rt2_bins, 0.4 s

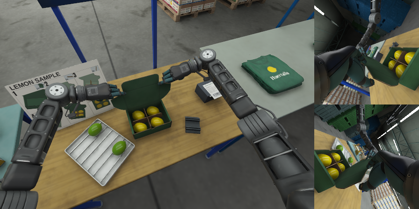R 654 -238 204, 36 57 -74, -31 82 48, 41, tips 15 8 125, 15 85 126, 6 43 75, -10 40 66. L 658 1 208, 29 -59 -75, 37 79 -48, 41, tips 15 -8 124, 15 -85 125, 6 -44 74, -10 -40 66. Camera 225 -26 727, 51 -20 -83, -37 -93 0

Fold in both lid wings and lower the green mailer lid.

0 132 130 127 121 200 84 146 128 128 128 128 128 128 128 128 128 128 128 128 131 127 128 139 194 179 144 128 128 128 128 128 128 128 128 128 128 128 128
